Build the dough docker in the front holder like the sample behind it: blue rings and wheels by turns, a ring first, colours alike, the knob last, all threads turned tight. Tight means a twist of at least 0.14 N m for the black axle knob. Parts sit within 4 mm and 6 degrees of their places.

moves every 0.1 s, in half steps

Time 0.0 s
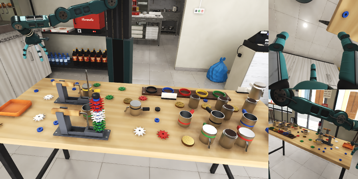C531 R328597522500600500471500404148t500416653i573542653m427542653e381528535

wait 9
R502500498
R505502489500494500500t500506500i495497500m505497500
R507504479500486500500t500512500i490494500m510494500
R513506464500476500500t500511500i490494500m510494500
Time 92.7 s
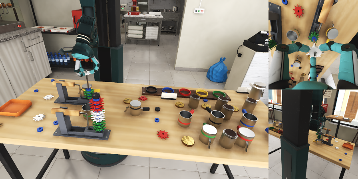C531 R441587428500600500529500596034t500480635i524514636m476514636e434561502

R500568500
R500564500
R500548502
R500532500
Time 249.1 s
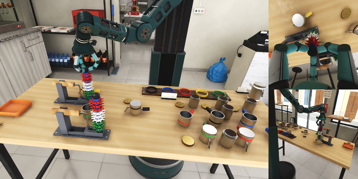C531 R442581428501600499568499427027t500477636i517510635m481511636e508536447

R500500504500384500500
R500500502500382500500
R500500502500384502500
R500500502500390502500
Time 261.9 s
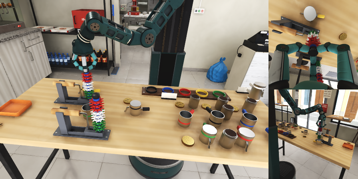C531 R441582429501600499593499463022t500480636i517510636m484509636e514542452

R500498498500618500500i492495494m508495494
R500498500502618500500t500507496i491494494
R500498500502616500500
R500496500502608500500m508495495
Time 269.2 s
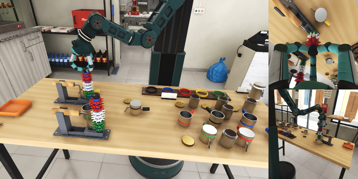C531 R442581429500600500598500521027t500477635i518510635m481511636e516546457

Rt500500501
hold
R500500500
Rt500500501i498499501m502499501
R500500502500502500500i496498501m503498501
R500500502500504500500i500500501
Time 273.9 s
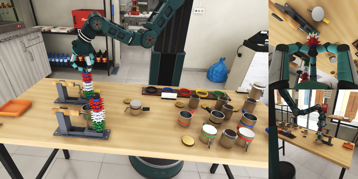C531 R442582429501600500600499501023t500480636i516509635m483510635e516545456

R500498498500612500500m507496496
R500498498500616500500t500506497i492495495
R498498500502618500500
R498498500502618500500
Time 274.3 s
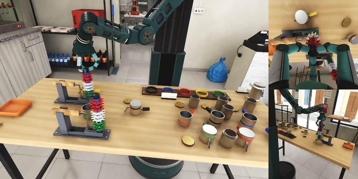C531 R442582429501600499570499428022t500480636i516509635m483510635e510538448

R498498500500618500500m508495495
R500498500500610500500
R500498502502572500500
R500498502502528500500
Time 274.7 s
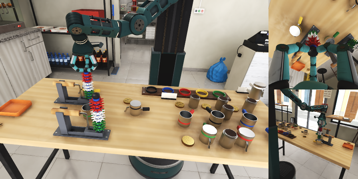C531 R442582429500600500506500400022t500480636i516509635m483510635e500526443

hold
hold
hold
hold
R500498498
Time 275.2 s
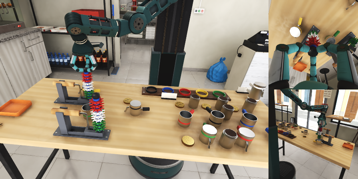C531 R441582429500600500504500400022t500480636i516509635m483510635e500525443

R500496498
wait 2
R500498500
Rt500506496i492494494m507495495
Rt500503498i496497498m504497498
R502498500500498500500t500500501i499500500m501500500
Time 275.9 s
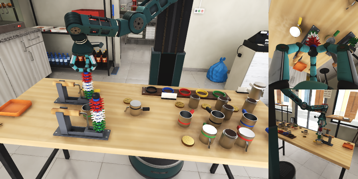C531 R441582429500600500504500400022t500480636i516509635m483510635e500525443

R502498502500492500500t500499500i501500500m499500500
R500498502500484500500t500498499i501501499m499501499
R500500500500460500500t500499499
R500500498498424500500
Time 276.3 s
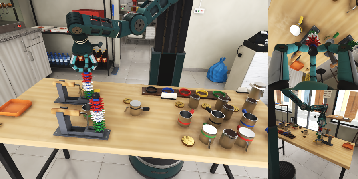C531 R441581429500600500517500402026t500477636i518511636m482511635e502528444

R502500500498394500500
R502500500500384502500
R502500502500384502500
R502500502500384500500
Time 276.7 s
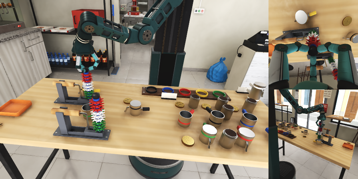C531 R441581428500600499581499442027t500477636i518511635m481511635e512540449

R500500502500382500500
R500502502500382500500
R500500502500408502500
R500500502500452502500
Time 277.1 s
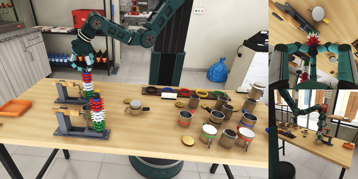C531 R441581429501600500599499515027t500478636i518511635m481511635e516545457

hold
hold
hold
hold
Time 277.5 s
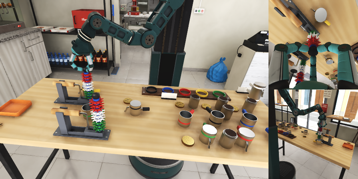C531 R441581429500600500598500521027t500478636i518510635m481511635e516545457

hold
R502502502
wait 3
R502500498t500505501i497498502m503498502
R500500498500504500500
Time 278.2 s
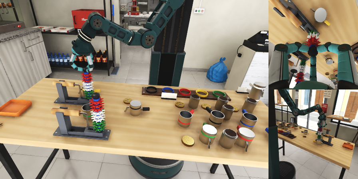C531 R441581429500600500598500521026t500478636i518510636m482511635e516546457

R500500498500510500500t500500501i501501501m503498501
R500502498502522500500t500502498i497498497m503498497
R502504498502558500500t500505495i493496494m506496494
R502502498500588500500t500507495i491495494m507496494
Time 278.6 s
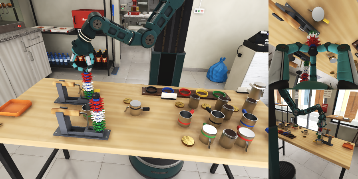C531 R442582429500600500600500501023t500479636i517510636m483510635e516545455

R500498500500582500500t500506497i493496496m505497497
R498498500500558500500t500506497i493496496m506497497
R500498500500544500500t500505497m505497497
R500498500500540500500i494496496
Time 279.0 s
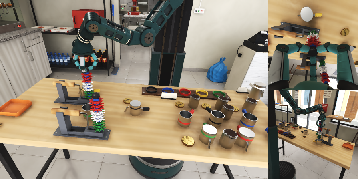C531 R442582429500600500590500455022t500480636i517510635m484510635e513542451

R500498500500538500500
R500498500502542500500
R500498498500568500500
R500500498500598500500
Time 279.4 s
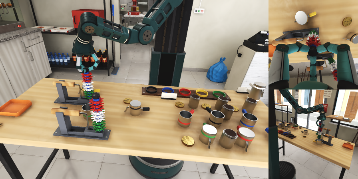C531 R442582429500600500569500428022t500480636i517510635m484510635e510538448

R500500500500614500500
R500498500500608500500t500506497i493496496
R502498502500572500500i492495496m507496496
Rt500507496i491495495m508496495
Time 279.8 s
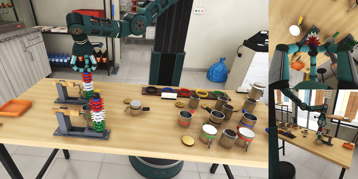C531 R441582429500600500506500400022t500480636i516510635m483510635e501526443

R502498500i493495495m506496496
Rt500505497i495496496m505497497
Rt500504498i496497498m504498498
R500498500500498498500t500501499i498499499m501499499
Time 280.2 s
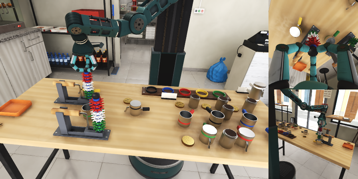C531 R442582429500600500504500400022t500480636i516510636m483510635e500526443

R500498500502496498500t500499500i501500500m499500500
R500498500502490500500t500499500
R500498498500478500500t500499500i501501500m499501500
R502500498498442500500
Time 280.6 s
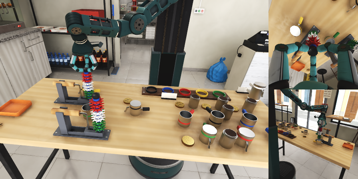C531 R441581429501600500512500401026t500478636i518510636m482510636e501527443

R502500498498406500500
R502500502500388500500t500500499i500500499
R500500502500382502500
R500500502500382502500
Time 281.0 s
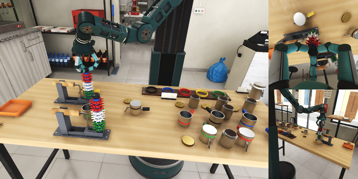C531 R441581428501600500575499434027t500477636i518511635m481511636e510538448

R502500502500382500500
R502500502500384500500
R500500502500390502500
R500500502500430502500
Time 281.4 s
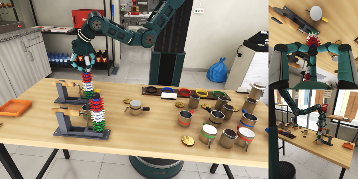C531 R442581428500600500600500509027t500477636i518511635m481511636e516545456

R500500500500472502500
hold
R500500500500500500500
R500500500
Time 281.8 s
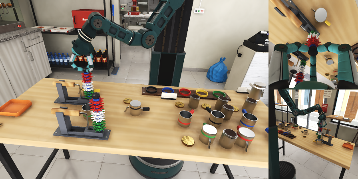C531 R442581428499600500598501521027t500477636i518511635m481511636e516546457

Rt500503501i499499501m502499501
R500502502500502498500t500505501i497498501m503498501
R500502502498504498500m504498501
R500502502498512498500t500501499i499499499m502499498
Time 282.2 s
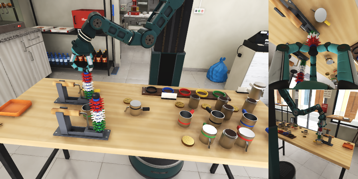C531 R441581429500600500598500520024t500480637i518510637m482510637e516545457

R502502500500524498500t500503497i495497496m506497495
R502504500502558498500t500506495i491495493m510495492
R500502500500592500500i491495494
R500500498500612500500m509495495
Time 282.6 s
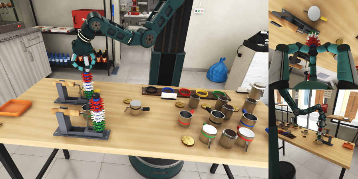C531 R442582429501600500598499483022t500480635i517510635m483510635e515544454

R500500498500618500500
R500500498502618500500
R498500500502618500500
R498500500500618500500
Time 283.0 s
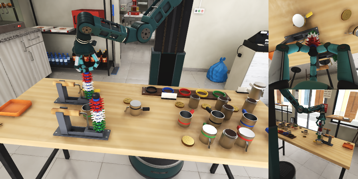C531 R442582429501600499554499416022t500480635i517510635m483510635e507535446

R498500500500610500500
R500498500502572500500
hold
hold
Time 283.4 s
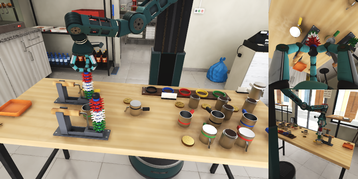C531 R441582429500600500504500400022t500480635i517510635m483510635e500525443

hold
R502500500500500500500
Rt500505497i493496496m507496496
R500500500500498500500t500502499i498499499m502499499
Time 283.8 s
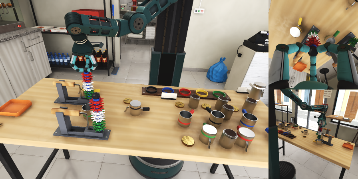C531 R441582429500600500504500400022t500480635i517510635m483510635e500525443

R500500500500496502500t500499500i501500500m499500500
R500500500500490502500t500498500i501501500
R502500498500478500500m499500500
R500500498500442500500
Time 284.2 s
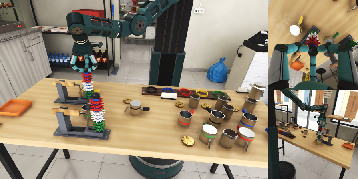C531 R441581429500600499516499401026t500478636i518511635m482511636e501527443

R500502498500406500500
R502500500500386500500
R502500502500382500500
R502500504500382502500
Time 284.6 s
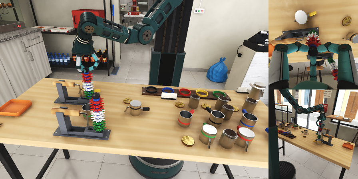C531 R441582428501600499582499442027t500478636i518511635m482511636e510539449

R502500502500384502500
R500500502500384500500
R500500502500390500500
R500500502500430502500
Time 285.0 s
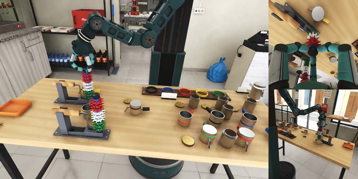C531 R441582429500600500599500516027t500478636i518511635m482511636e516545456

R500500500500472502500
hold
R500500500m500500499
Rt500500501i501501501m502499500
